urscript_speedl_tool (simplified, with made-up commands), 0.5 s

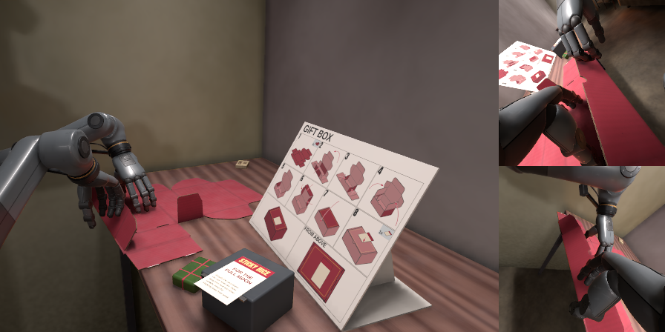R -352 374 793, 0 100 0, 16 0 99, 42, tips 17 18 124, 26 76 125, 6 77 125, -15 77 121. L -332 410 974, 7 99 9, -68 -2 73, 96, tips 17 13 122, 29 -106 123, 6 -109 124, -18 -107 121. Base. Camera 429, 0 29 96, 100 -2 0

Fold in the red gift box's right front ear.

right: speedl(in_tool([-0.017, -0.002, -0.009, 0.01, 0.00, 0.56]), a=5)
right: rq_move(143)
right: set_thumb([0.000, 0.000, 0.000])
right: set_index([0.000, 0.000, 0.000])
right: set_middle([0.000, 0.000, 0.000])
right: set_ring([0.000, 0.000, 0.000])
left: speedl(in_tool([0.000, 0.000, 0.000, 0.00, 0.00, 0.00]), a=5)
left: rq_move(20)
left: set_thumb([0.000, 0.000, 0.000])
left: set_index([0.000, 0.000, -0.001])
left: set_middle([0.000, 0.003, 0.001])
left: set_ring([0.000, 0.000, 0.000])
set_base([0.000, 0.000, 0.000])
